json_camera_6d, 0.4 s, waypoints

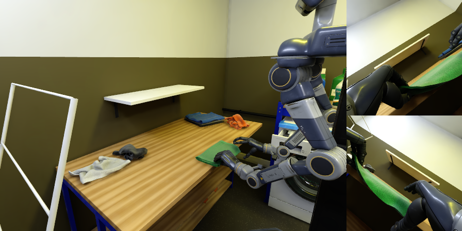R 426 217 1167, -73 47 50, -54 -84 1, 96, tips 15 -12 123, 21 102 125, 4 106 125, -13 106 121, -28 104 102. L 256 243 1019, -45 33 83, 32 93 -19, 5, tips 16 -27 124, 21 -47 124, 4 -47 125, -12 -47 122, -27 -49 109. Base. Camera 1354, -3 -96 -28
{"right": {"position": [0.426, 0.217, 1.167], "rotation": [-0.423, 0.263, -0.867, -0.542, -0.841, 0.009], "gripper": 0.096, "thumb": [0.015, -0.012, 0.123], "index": [0.021, 0.102, 0.125], "middle": [0.004, 0.106, 0.125], "ring": [-0.013, 0.106, 0.121], "little": [-0.028, 0.104, 0.102]}, "left": {"position": [0.256, 0.243, 1.019], "rotation": [0.835, -0.177, 0.521, 0.317, 0.929, -0.192], "gripper": 0.005, "thumb": [0.016, -0.027, 0.124], "index": [0.021, -0.047, 0.124], "middle": [0.004, -0.047, 0.125], "ring": [-0.012, -0.047, 0.122], "little": [-0.027, -0.049, 0.109]}, "base": [0.000, 0.000, 0.000]}

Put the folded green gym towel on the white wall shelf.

{"right": {"position": [0.371, 0.222, 1.206], "rotation": [-0.422, 0.260, -0.869, -0.488, -0.873, -0.024], "gripper": 0.096, "thumb": [0.016, -0.012, 0.123], "index": [0.021, 0.105, 0.124], "middle": [0.004, 0.106, 0.125], "ring": [-0.013, 0.106, 0.121], "little": [-0.028, 0.104, 0.102]}, "left": {"position": [0.256, 0.243, 1.019], "rotation": [0.835, -0.178, 0.521, 0.317, 0.929, -0.192], "gripper": 0.000, "thumb": [0.016, -0.040, 0.121], "index": [0.020, -0.040, 0.121], "middle": [0.005, -0.043, 0.124], "ring": [-0.012, -0.047, 0.122], "little": [-0.027, -0.049, 0.109]}, "base": [0.000, 0.000, 0.000]}
